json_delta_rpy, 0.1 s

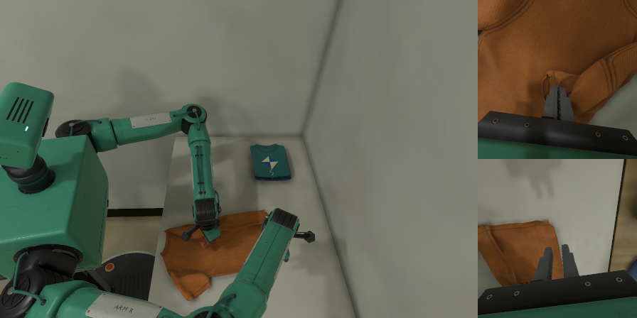R 652 -174 141, -1 1 -100, -8 -100 -1, 16. L 458 -14 27, 0 1 -100, -37 93 1, 3. Base. Camera 428 -515 1018, 18 66 -73, 97 -22 4

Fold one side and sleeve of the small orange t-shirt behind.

{"left": {"position": {"x": -1.0, "y": 0.6, "z": 5.2}, "grip": 0.05}}
